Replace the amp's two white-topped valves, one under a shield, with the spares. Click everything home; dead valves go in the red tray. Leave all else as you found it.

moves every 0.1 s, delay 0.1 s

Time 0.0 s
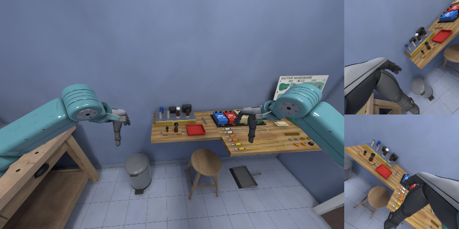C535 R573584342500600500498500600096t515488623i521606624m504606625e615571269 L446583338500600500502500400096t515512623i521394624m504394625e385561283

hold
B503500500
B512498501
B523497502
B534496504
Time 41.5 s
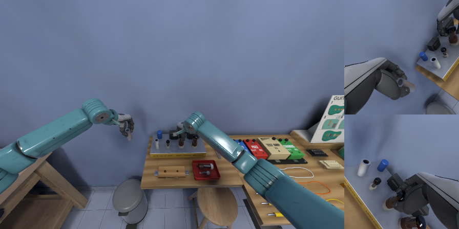C535 R510622368499600501477499597021t515529624i524565625m507565625e566587292 L441602359500600500481500402018t514470624i524437625m507436625e387567282

R503516498
R504518498
R502515498
R502514498
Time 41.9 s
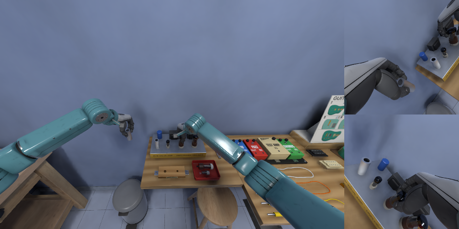C535 R510623368499600502477498597021t515528624i524564625m507565625e566588291 L441602359500600500481500402018t514470624i524437625m507436625e387567282

R502510499
R501506499 Lt501490498
R500503499
R500500500
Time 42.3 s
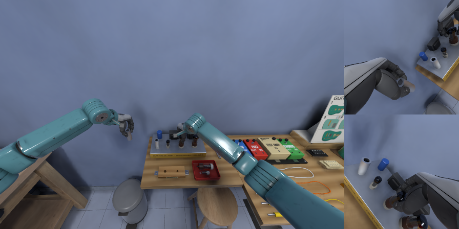C535 R511623368500600501477499597021t515528624i524564625m507565625e566588291 L441602359500600500481500402019t514470624i524437625m507436625e387567282

R500499500
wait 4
R500501500t502517495i499493498m499492497
R500502500t500499500i500499500m500499500 L501500500
Ri500501500m500501500 L507501501
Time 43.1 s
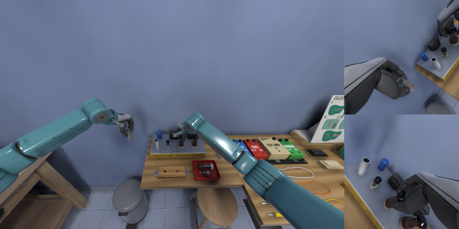C535 R510623368500600500477500597023t515527624i524565625m507565625e565588291 L441602359500600500481500402019t515470624i524437625m507436625e387567282

R500500499t500499500i500502500m500502500 L516501503
R500494499t500499500i500502500m500502500 L526501504e515500512
R500486500t500498500i500503500m500502500 L533501505e521500516
R500477500t500492500i500509500m500508500 L541501506t502489497e528502519
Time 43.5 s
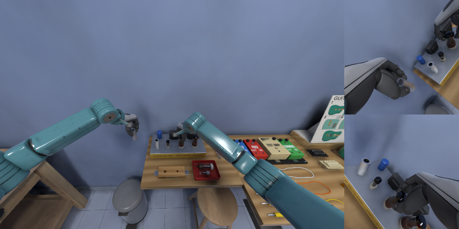C535 R510621367500600500477500597027t514526625i524567625m507568626e566588291 L449603360500600500481500402019t515470624i524437625m507436625e391568285

R502474499t501489500i500512500m500511500 L548502507e535503521
R511474496i500508500 L551502508e539502520
R522475493 L552502508e541501518
R533479488 L551503507e542500516
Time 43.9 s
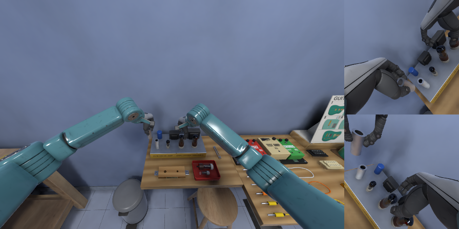C535 R514611366500600500477500597048t515515625i524578625m507578626e568584293 L469604363500600500481500402018t516470624i524437625m507436625e406569293

R540482484 L549503507e541499513
R543483483m499500500 L540506506e535500509
R542484484 L529510504e525502504
R536486486 L515513502
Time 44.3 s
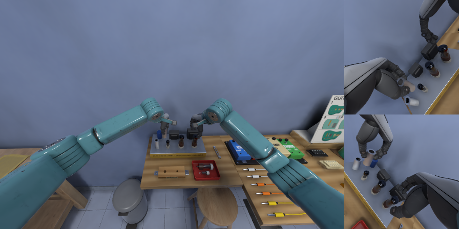C535 R530603359500600500477499597049t515514625i524578625m506579626e581584289 L488606365499600500481500402018t516470624i524437625m507436625e423568299

R529488489t500501500 L505514501
R521492492 L500510500
R514494494
R508497497
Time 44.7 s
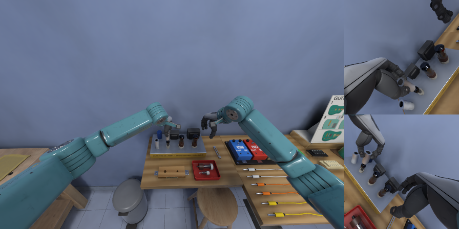C535 R542598355500600500477500597049t515515625i524578625m506579626e592583284 L491611366500600500481500402018t516470624i524437625m507436625e427570299

hold
hold
hold
Lt500490497m500505499
hold
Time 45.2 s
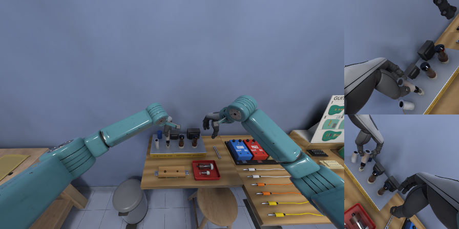C535 R543598354500600500477500597049t515515625i524578625m506579626e594582284 L491611366500600500481500402018t516470624i524437625m507436625e427570299

hold
L500507501497500498500
L500515501495500497500
L501522500496500498500
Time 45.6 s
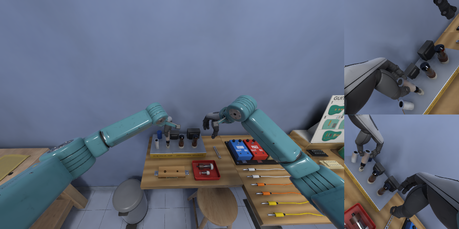C535 R543598354500600500477500597049t515515625i524578625m506579626e593582284 L491612366501600497481498402018t515470624i524437625m507436626e427571299

L500525500
L500523500
L500519500
L500515499
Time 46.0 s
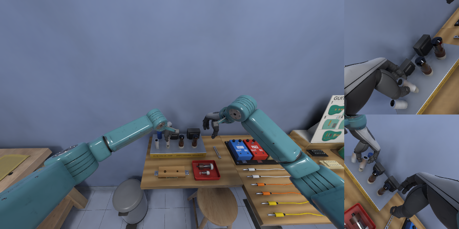C535 R543598354500600500477500597049t515515625i524578625m506579626e593582284 L491621366502600495481495402018t515470624i524437625m507436626e428574297

L500511500
L500510500
L499512500
hold
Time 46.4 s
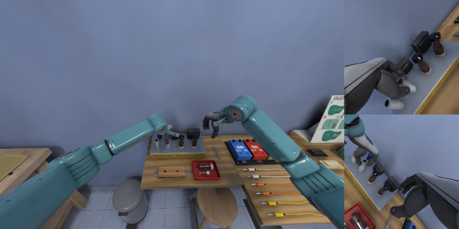C535 R543598354500600500477500597049t515515625i524578625m506579626e593582284 L491626366503600495481496402018t515470624i524437625m507437625e429577297

L499506500
hold
hold
hold
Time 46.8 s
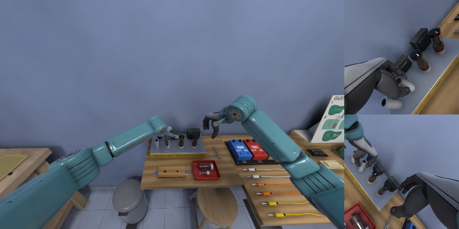C535 R543598354500600500477500597049t515515625i524578625m506579626e593582283 L491628366502600495481496402019t515470624i523437625m507436626e429578296

hold
L500494500
L500488500
L500484500
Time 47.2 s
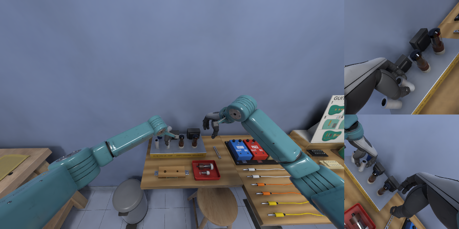C535 R543598354500600500477500597049t515515625i524578625m506579626e593582284 L491627366502600495481496402019t515470624i523437625m507436626e429577296

L500484500
L500484500
L500484500e497490504
L500484500
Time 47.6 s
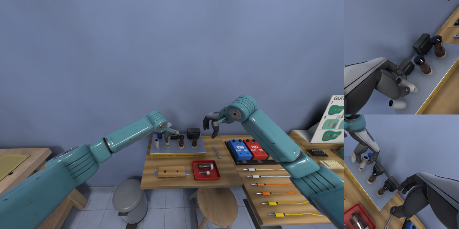C535 R543598354500600500477500597049t515515625i524578625m506579626e593582284 L491621366502600495481496402019t515470624i523437625m507436626e428575297

L500485500
L500485500
L500487500
L500493500
